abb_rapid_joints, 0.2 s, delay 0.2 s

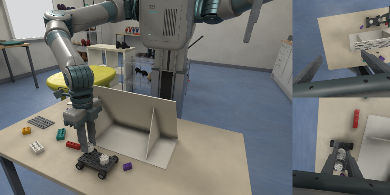R joints 80 15 -108 73 86 -68 -31, 674 -72 823, 0 0 -100, -100 -1 0, 30. L joints 114 50 -95 108 109 -99 58, 551 287 1215, 0 0 -100, 0 -100 0, 128. Torso joints 782. Base. Camera 1050 301 1249, -84 -34 -42, -39 92 3
T_ROB_R: MoveAbsJ [80.0,15.5,-107.7,72.9,85.9,-67.7,-30.6], vmax, fine, tool0;
T_ROB_R: g_MoveTo 30.4;
T_ROB_L: MoveAbsJ [114.1,50.5,-94.7,107.6,108.7,-98.6,57.9], vmax, fine, tool0;
T_ROB_L: g_MoveTo 128.0;
Set_torso [781.6];
Set_base [0.0,0.0,0.0];

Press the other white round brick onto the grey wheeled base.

T_ROB_R: MoveAbsJ [79.5,15.4,-107.7,72.5,85.7,-67.3,-30.9], vmax, fine, tool0;
T_ROB_R: g_MoveTo 14.4;
Set_base [0.0,0.1,0.0];
